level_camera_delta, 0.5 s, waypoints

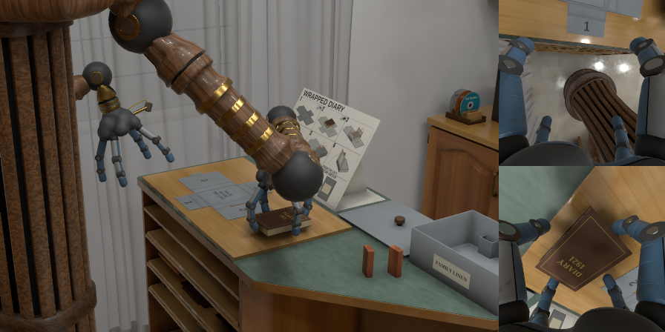R 87 855 1818, 0 100 0, -48 0 88, 138, tips 0 -81 179, 78 0 179, 0 77 179, -79 0 179. L -327 759 1959, 34 94 -6, 93 -34 -16, 195, tips 0 110 179, 110 0 179, 0 -110 179, -110 0 179. Base. Camera 902, 0 36 93, 100 0 0

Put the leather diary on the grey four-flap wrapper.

R500500500500500500483t500508500m500491500r499500500 L500500500 B500500500
